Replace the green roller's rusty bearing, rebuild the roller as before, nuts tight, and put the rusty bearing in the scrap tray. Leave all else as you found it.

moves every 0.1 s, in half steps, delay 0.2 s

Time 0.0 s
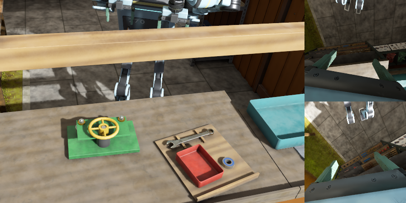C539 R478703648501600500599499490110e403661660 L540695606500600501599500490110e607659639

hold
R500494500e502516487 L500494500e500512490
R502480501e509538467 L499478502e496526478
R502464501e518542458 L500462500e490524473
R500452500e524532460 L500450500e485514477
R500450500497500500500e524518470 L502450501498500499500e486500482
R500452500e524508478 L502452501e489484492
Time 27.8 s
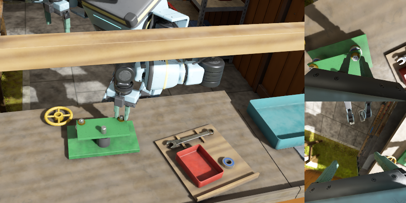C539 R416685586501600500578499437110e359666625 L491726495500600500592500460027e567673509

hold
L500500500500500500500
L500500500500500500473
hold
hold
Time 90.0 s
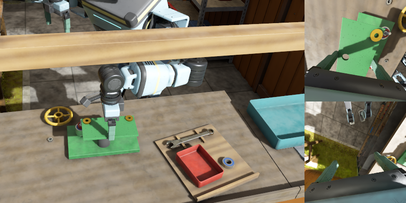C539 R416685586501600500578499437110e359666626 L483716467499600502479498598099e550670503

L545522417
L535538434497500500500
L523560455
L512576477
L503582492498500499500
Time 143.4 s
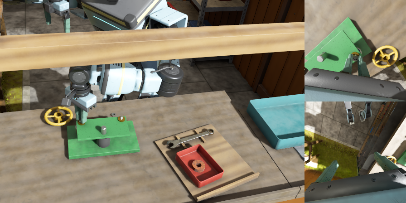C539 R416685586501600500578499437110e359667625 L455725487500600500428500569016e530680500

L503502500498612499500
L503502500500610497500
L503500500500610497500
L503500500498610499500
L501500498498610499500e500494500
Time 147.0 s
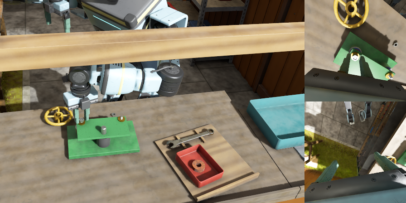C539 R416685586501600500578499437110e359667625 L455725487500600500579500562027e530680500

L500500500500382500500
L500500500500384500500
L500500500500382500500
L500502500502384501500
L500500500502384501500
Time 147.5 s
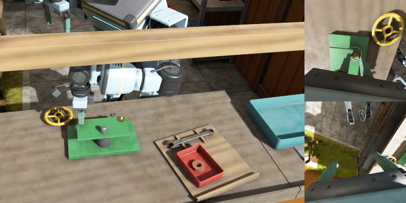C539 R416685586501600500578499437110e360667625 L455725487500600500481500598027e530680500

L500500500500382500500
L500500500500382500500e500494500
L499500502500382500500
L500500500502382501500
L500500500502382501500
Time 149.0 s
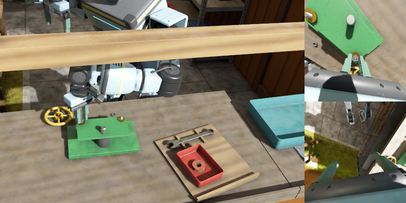C539 R416685586501600500578499437110e360667625 L455725487500600500429500430017e530680500

L500500500500528500500
L500500500500574500500e500494500
L500500500500606500500
L500500500498614499500
L500500500498616499500
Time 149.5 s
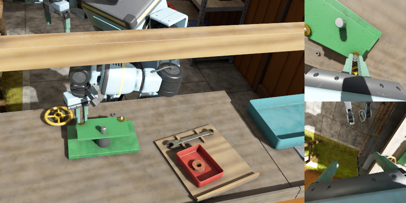C539 R416685586501600500578499437110e360667625 L455725487500600500409500459016e530680500

L500500500498618499500
L502500501498618499500
L502500501498618499500e500494500
L502500501500618500500
L502500501500620500500
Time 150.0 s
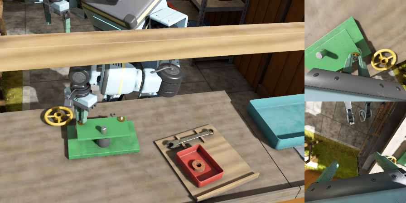C539 R416685586501600500578499437110e359667625 L455725487500600500421500561016e530681500

L503500500498618499500
L503500500498616499500
L503500500498616499500
L501500498498616499500e500494500
L501500498498618499500
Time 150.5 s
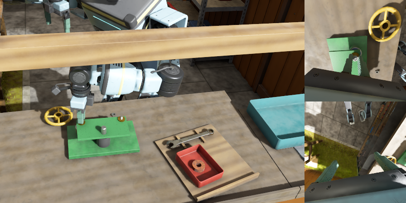C539 R416685586501600500578499437110e359667625 L455725487499600500518500598016e530680500

L501500498498618499500
L501500498498616499500
L501500498498616499500
L501500498497618500500
L501500498497618500500e504494501
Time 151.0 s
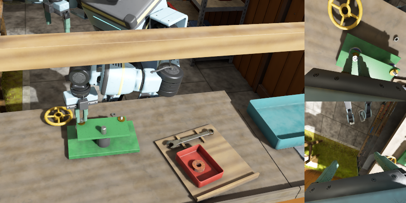C539 R416685586501600500578499437110e359667625 L455725487500600501596500529016e530680500

L501500498498618499500
L501500498498616499500
L501500498498618499500
L501500498498618499500
L501500498498592499500
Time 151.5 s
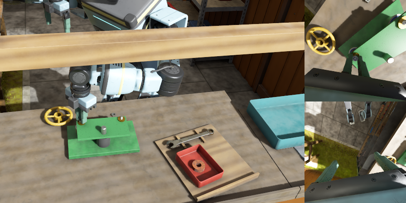C539 R416685586501600500578499437110e359667625 L455725487500600500570500428016e530680500

L501500498498546499500
hold
hold
L500500500500498500511
hold
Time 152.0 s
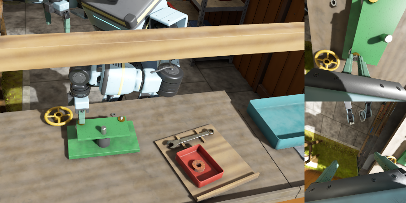C539 R416685586501600500578499437110e359667625 L455725487500600500524500403016e530680500

hold
L500500500
L500500500500492500500
L500500500500452500500
L500500500500408500500e500494500
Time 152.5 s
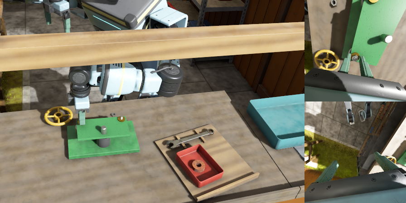C539 R416685586501600500578499437110e359667625 L455725487500600500525500403027e530680500

L500500500500386500500
L500500500500382500500
L500500500502384501500
L500500500502384501500
L500500500500382500500e504496501
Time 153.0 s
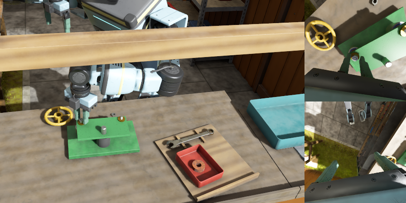C539 R416685586501600500578499437110e359667625 L455725487501600500591500458027e530680500

L500500500500382500500
L500500500502382501500
L500500500502384501500
L500500500500384500500
L500500500500382500500
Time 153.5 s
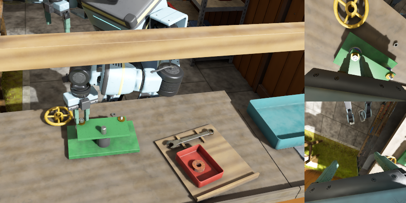C539 R416685586501600500578499437110e359667625 L455725487500600500579500561027e530680500

L500500500500382500500e500494500
L500500500502384501500
L500500500500384503500
L500502500500382500500
L500500500500384500500
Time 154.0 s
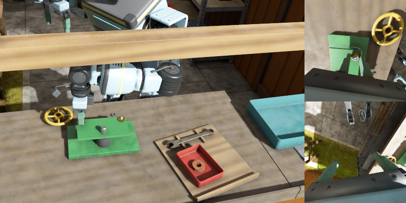C539 R416685586501600500578499437110e359667625 L455725487500600500482500598027e530680500

L500500500502382501500
L500500500502382501500e500494500
L500500500500384500500
L500498500500382500500
L499500502502382501500
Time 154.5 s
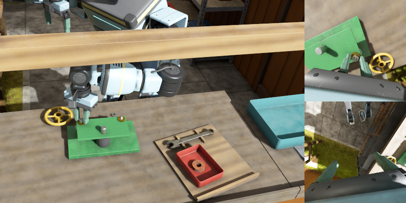C539 R416685586501600500578499437110e359667625 L455725487500600500405500530027e530680500

L500500500502382501500
L500500500502390501500
L500500500500430500500
hold
hold
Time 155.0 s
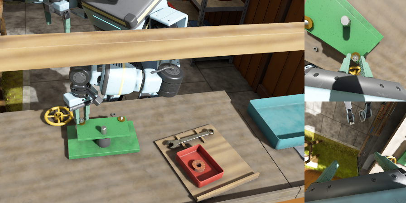C539 R416685586501600500578499437110e359667625 L455725487500600500425500434027e530681500

hold
L500500500500500500473
hold
hold
hold
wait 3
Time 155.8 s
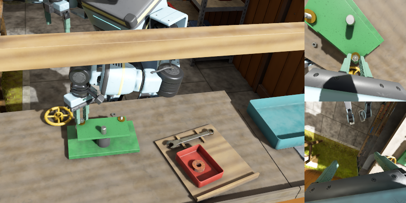C539 R416685586501600500578499437110e359667625 L455725487500600500428500430018e530681500

hold
L500500500500526500500e498492499
L500500500500572500500
L500500500500604500500
L500500500498616499500
L500500500498618499500
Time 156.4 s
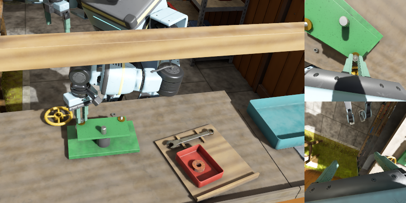C539 R416685586501600500578499437110e359667625 L455725487500600500414500450016e530680500

L502500501498618499500
L502500501498618499500e500494500
L502500501498618499500
L502500501498618499500
L502500501500618497500
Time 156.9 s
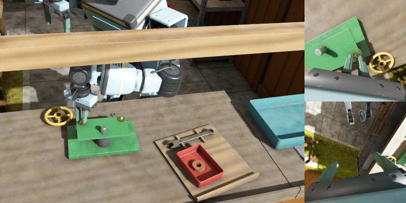C539 R416685586501600500578499437110e359667625 L455725487500600500415500553016e530680500

L503500500500618497500
L503500500498618499500
L503500500498616499500
L503500500498616499500e500494500
L503500500498616499500
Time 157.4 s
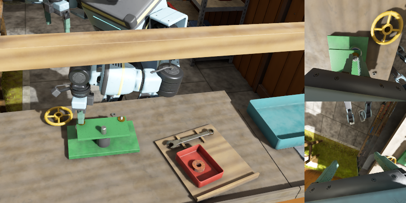C539 R416685586501600500578499437110e359667625 L455725487500600500508500600016e530681500

L503500500498618499500
L501500498498618499500
L501500498498618499500
L501500498498616499500
L501500498498618499500e500494500
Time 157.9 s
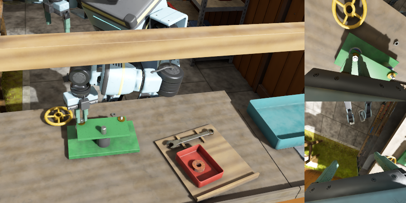C539 R416685586501600500578499437110e359667625 L455725487500600500592500539016e530680500

L501500498498618499500
L501500498498618499500
L501500498498616499500
L501500498498618499500
L501500498498592499500
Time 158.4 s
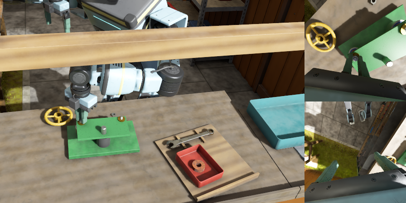C539 R416685586501600500578499437110e359667625 L455726487500600501577500437016e530680500

L500500500497546500500
hold
hold
L500500500500500500511
hold
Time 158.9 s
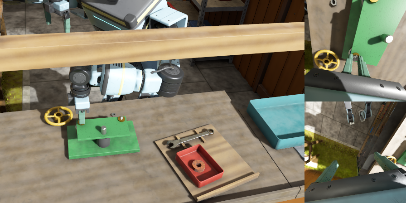C539 R416685586501600500578499437110e359667625 L455726487500600500524500403016e530681500

hold
hold
L500500500500492500500
L500500500500450500500
L500500500500408500500e500494500
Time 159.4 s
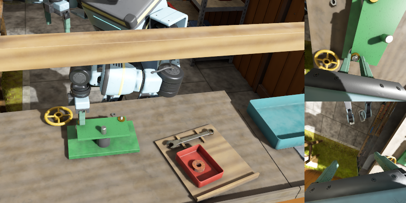C539 R416685586501600500578499437110e359667625 L455726487500600500524500403027e530681500

L500500500502388501500
L500500500502384501500
L500500500503382500500
L500500500502382501500
L500500500500382500500e500496500
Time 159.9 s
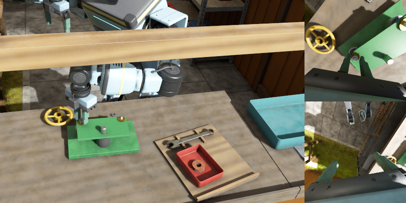C539 R416685586501600500578499437110e359667625 L455726487500600500586500448027e530680500

L500500500500384500500
L498500499502382501500
L500502500502382501500
L500500500500382500500
L500500500500384500500e500494500
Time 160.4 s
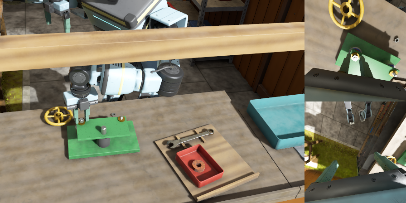C539 R416685586501600500578499437110e359667625 L455726487500600500585500552027e530680500

L500500500502384501500
L500498500502382501500
L500500500500382500500
L500500500500384500500
L500500500502384501500
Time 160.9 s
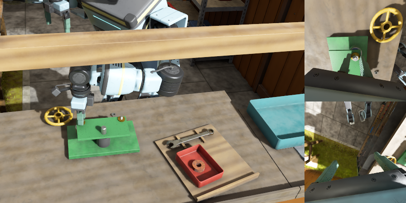C539 R416685586501600500578499437110e359667625 L455726487500600500493500600027e530680500

L500500500502382501500e503494500
L500500500500382500500
L500500500500384500500
L500500500500382500500
L502502501502382501500
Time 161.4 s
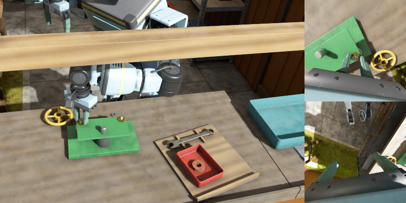C539 R416685586501600500578499437110e359667625 L455726487500600500408500540027e530680500

L500500500502382501500
L500500500502390501500
L500500500500430500500e500494500
L500500500
hold
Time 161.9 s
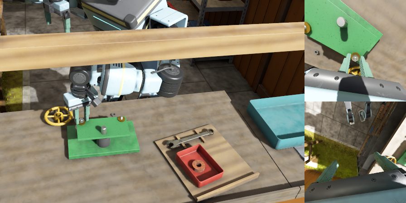C539 R416685586501600500578499437110e360667625 L455726487500600500421500438027e530681500

hold
L500500500500500500473
hold
hold
hold
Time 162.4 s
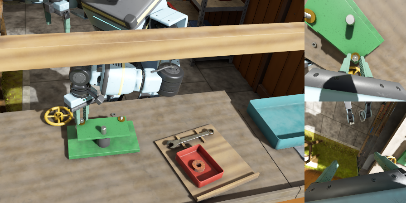C539 R416685586501600500578499437110e359667625 L455726487500600500428500430019e530680500

L500500500500508500500
L500500500500548500500
L500500500500592500500
L500500500498614499500
L500500500498616499500
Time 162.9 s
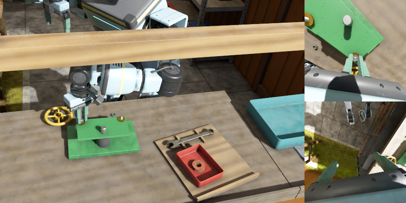C539 R416685586501600500578499437110e359667625 L455726487500600500419500441016e530680500

L500500500498618499500
L502500501498618499500e500494500
L502500501498618499500
L502500501498616499500
L502500501498616499500
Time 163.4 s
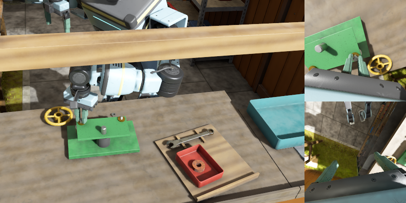C539 R416685586501600500578499437110e360667625 L455726487500600500410500544016e530680500

L502500501500618497500
L503500500500618497500
L503500500498618499500e500494500
L503500500498616499500
L503500500498618499500
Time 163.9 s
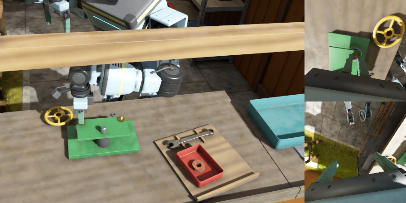C539 R416685586501600500578499437110e359667625 L455726487500600500497500600016e530681500

L503500500498618499500
L501500498498618499500
L501500498498616499500
L501500498498616499500
L501500498498618499500e500494500
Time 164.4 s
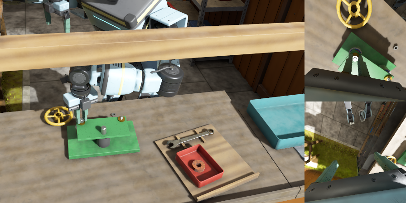C539 R416685586501600500578499437110e359667625 L455726487500600500587500548016e530681500

L501500498498618499500
L501500498498618499500
L501500498498616499500
L501500498498618499500
L501500498498610499500
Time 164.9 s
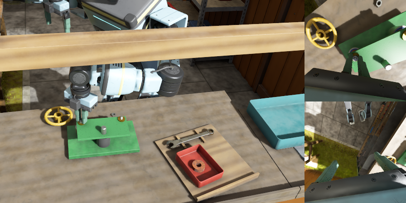C539 R416685586501600500578499437110e359667625 L455726487500600500584500446016e530680500

L501500498498570499500
hold
hold
hold
L500500500500500500511
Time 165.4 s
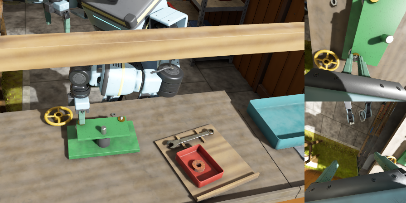C539 R416685586501600500578499437110e359667625 L455726487500600501525500403016e530681500

hold
hold
hold
L500500500500476500500
L500500500500430500500e500492500
